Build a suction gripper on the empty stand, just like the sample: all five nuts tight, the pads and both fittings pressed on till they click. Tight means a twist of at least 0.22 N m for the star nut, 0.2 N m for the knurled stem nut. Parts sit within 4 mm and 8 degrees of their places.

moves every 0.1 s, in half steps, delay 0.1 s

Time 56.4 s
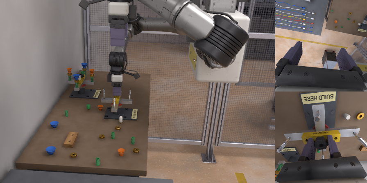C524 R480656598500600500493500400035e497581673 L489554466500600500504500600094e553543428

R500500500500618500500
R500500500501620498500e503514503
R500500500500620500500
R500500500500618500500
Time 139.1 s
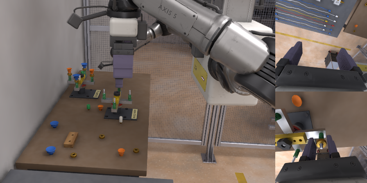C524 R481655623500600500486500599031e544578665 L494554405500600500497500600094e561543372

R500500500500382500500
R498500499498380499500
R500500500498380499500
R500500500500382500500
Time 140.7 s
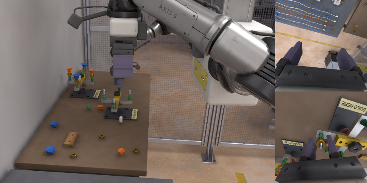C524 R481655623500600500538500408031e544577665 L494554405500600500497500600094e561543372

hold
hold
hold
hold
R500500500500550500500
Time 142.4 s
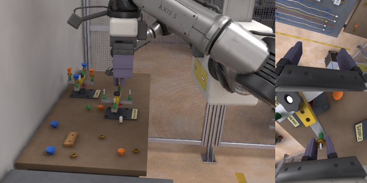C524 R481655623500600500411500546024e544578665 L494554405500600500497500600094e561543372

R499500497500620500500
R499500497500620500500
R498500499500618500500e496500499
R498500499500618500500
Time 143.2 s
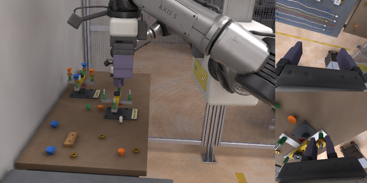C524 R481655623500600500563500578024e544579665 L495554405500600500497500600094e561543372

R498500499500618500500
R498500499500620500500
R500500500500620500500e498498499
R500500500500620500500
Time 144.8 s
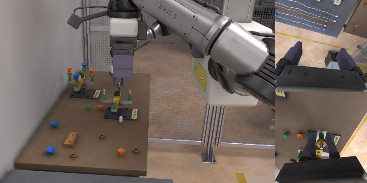C524 R481655623500600500592500539031e544578665 L494554405500600500497500600094e561543372

R500500500500392500500
R500500500500392500500
R500500500500392500500e496496499
R500500500500392500500
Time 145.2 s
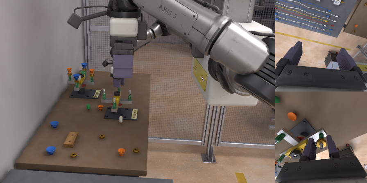C524 R481655623500600500535500594031e544579665 L494554405500600500497500600094e561543372

R500500500499390502500
R500502500500390500500
R500500500500390500500
R498500499500390500500e496496499
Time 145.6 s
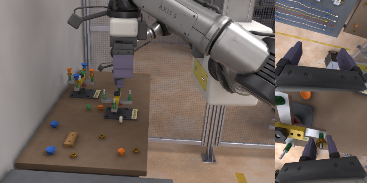C524 R481656623500600500455500590031e544578665 L495554405500600500497500600094e561543372

R500500500500392500500
R500500500500392500500
R502500501500398500469
R500500500500434500500
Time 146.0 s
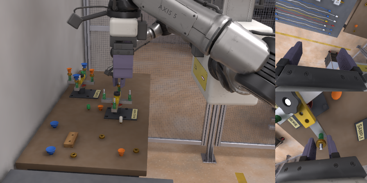C524 R481656623500600500405500530031e544578665 L494554405500600500497500600094e561542372

R500500500
hold
hold
hold
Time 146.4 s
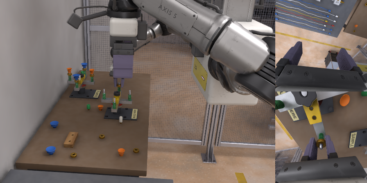C524 R481656623500600500401500511025e544578665 L494554405500600500497500600094e561542372

R500500500500508500500
R500500500500546500500
R500500500500588500500e496498499
R500500500500608500500
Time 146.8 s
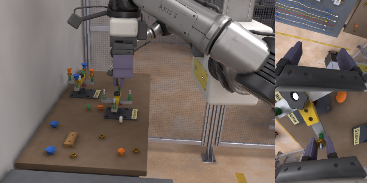C524 R481656623500600500406500534024e544578665 L494554405500600500497500600094e561542372

R500500500500610500500
R500500500500612500500
R500500500500612500500
R500500500500612500500e497494501
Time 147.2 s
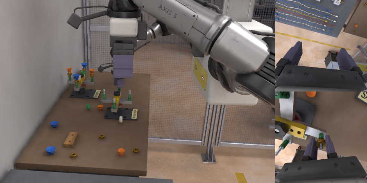C524 R481656623500600500461500592024e544578665 L494554405500600500497500600094e561542372

R500500500500612500500
R501500498500612500500
R501500498500612500500
R501500498500610500500
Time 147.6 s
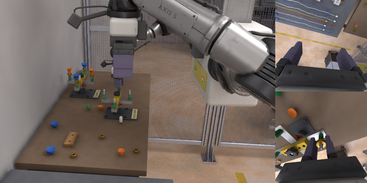C524 R481656623500600500542500591024e544578665 L494554405500600500497500600094e561543372

R501500498500612500500
R501500498500612500500
R501500498500606500500e496496499
R501500498500584500500
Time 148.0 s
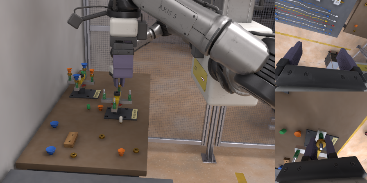C524 R481656623500600500595500532025e544579665 L494554405500600500497500600094e561543372

R498500499500558500500
R500500500500538500500
R500500500500526500500
R500500500500516500500
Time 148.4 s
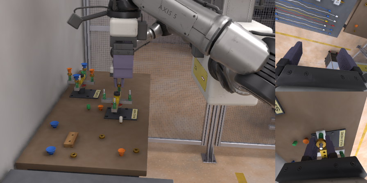C524 R481656623500600500600500493025e544579665 L494554405500600500497500600094e561543372

hold
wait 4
R501500503
hold
hold
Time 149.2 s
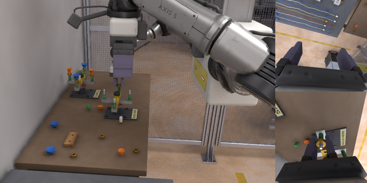C524 R481656623500600500599500489024e544579665 L494554405500600500497500600094e561543372

R501500503500502500510
R501500503500502500507
hold
hold
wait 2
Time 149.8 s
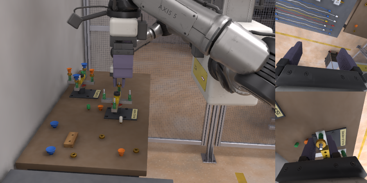C524 R481656624500600500599500488034e544579665 L494554405500600500497500600094e561543372

hold
hold
hold
hold
R500474500
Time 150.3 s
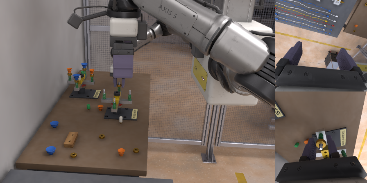C524 R481656623500600500599500488031e544579665 L494554405500600500497500600094e561543372

R498448495500500500508
R493440470
R489448439500496500500
R483462407500480500500
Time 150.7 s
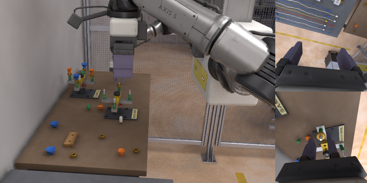C524 R481647621500600500599500487034e545577666 L495554405500600500497500600094e561543372

R480476387500460500500e416492467
R479486378500436500500
R478494380500416500500
R478504380498404499500
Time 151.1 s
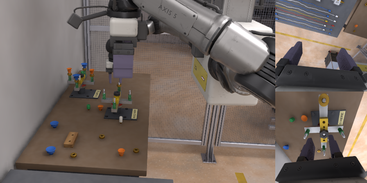C524 R477641598500600500599500516039e529576659 L494554405500600500497500600094e561542372

R479512378498400499500
R480520381500396500500e407506421
R479528383500392500500e410506412
R479538389500390500500
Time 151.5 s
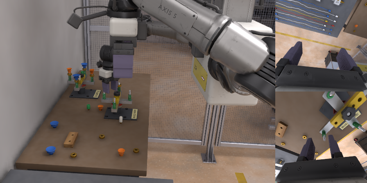C524 R473643573500600500562500579039e508578644 L494554405500600500497500600094e561542372

R482550394498390499500
R484566406498392499500
R485582416499394502500e454536414
R489594435499404502500
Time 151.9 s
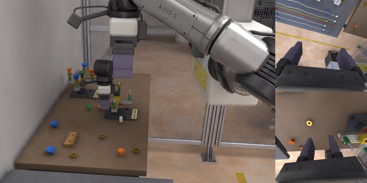C524 R469654550501600500485500599039e493583624 L494554405500600500497500600094e561543372

R492598455499420502500
R497584478498444499500
R498560493498466499500
R497532501499486502500
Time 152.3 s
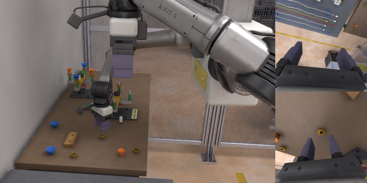C524 R467673539501600500432500573039e488593610 L495554405500600500497500600094e561543372

hold
hold
R501500503500500500500
hold
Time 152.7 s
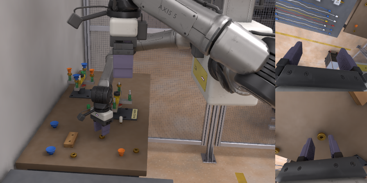C524 R467677539500600500427500568039e488595609 L494554405500600500497500600094e561543372

R499504502
R500520500
R500536500
R500536500
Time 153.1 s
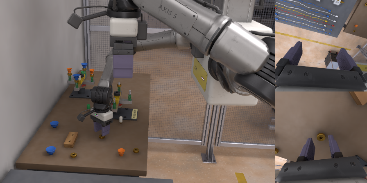C524 R467679539500600500427500568039e488596609 L494554405500600500497500600094e561543372

R499526502500500500461
hold
hold
R500500500
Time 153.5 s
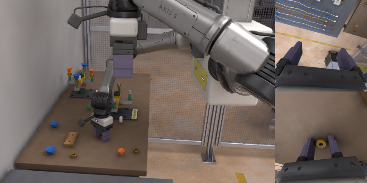C524 R467685539500600500427500568039e489599607 L494554405500600500497500600094e561543372

hold
hold
R500496500
R501476503500490500500
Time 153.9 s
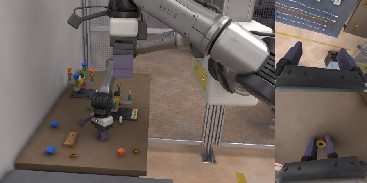C524 R467685539500600500427500568025e489599607 L494554405500600500497500600094e561543372

R502452507500478500500
R505428523500460500500e498440531
R512412538500442500500
R518406553500434500500
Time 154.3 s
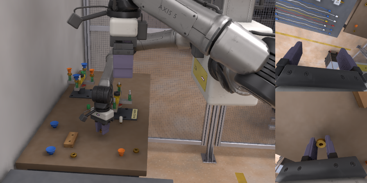C524 R467675541500600500417500555025e489592611 L494554405500600500497500600094e561543372

R521410560501430498500
R524418565501428498500
R524422570500426500500
R524432570500426500500
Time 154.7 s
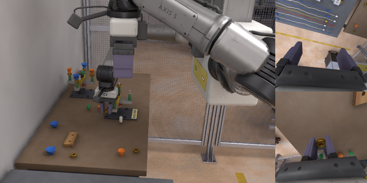C524 R472656553500600500400500507025e494578625 L494554405500600500497500600094e561543372

R524442570501424498500e549452561
R523464563501424498500e547468552
R517484555500428500500e542484544
R515512537503442499500
